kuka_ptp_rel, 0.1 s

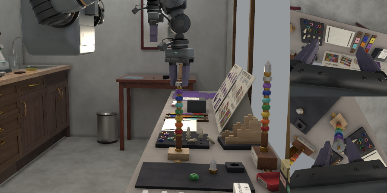R joints 111 6 -109 102 -70 16 127, 415 20 1081, 0 0 -100, -85 52 0, 38. L joints 17 131 -8 130 -71 37 127, 296 445 1233, 0 0 -100, 0 100 0, 94. Torso joints 656. Base. Camera 409 -1334 1242, -9 98 -15, 100 9 0

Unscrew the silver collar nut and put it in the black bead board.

R: PTP_REL {A1 -0.90, A2 0.22, A3 0.98, A4 -0.23, A5 -1.19, A6 -0.60, A7 10.07}
L: PTP_REL {A1 -0.02, A2 -0.05, A3 -0.03, A4 0.03, A5 0.03, A6 -0.08, A7 0.04}
